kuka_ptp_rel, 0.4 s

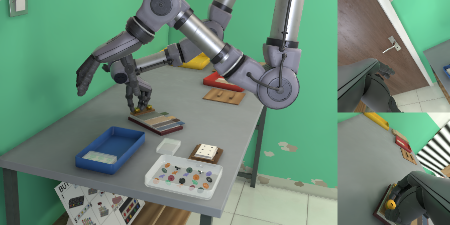R joints 16 -4 53 -28 -97 140, 386 -329 53, 0 0 -100, -70 -71 0, 22, tips 16 29 125, 22 66 126, 5 65 125, -12 43 56, -28 40 51. L joints -4 7 133 5 -91 5, 415 290 318, 0 0 -100, -100 0 0, 96, tips 15 12 123, 26 -105 124, 5 -106 125, -16 -106 122, -40 -102 103. Torso joints 742. Base. Camera 308 1234 626, -3 -94 -35, -100 0 6

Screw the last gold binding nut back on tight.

R: PTP_REL {A1 -14.53, A2 -1.41, A3 15.66, A4 -14.56, A5 22.98, A6 -36.83}
R: GRIP(34.9)
R: SET_thumb({thumb_x -1.0, thumb_y -4.9, thumb_z -0.1})
R: SET_index({index_x 0.7, index_y 4.5, index_z -0.1})
R: SET_middle({middle_x 0.0, middle_y 5.2, middle_z -0.5})
R: SET_ring({ring_x -0.1, ring_y -2.1, ring_z 7.3})
R: SET_little({little_x -0.1, little_y -1.6, little_z 6.9})
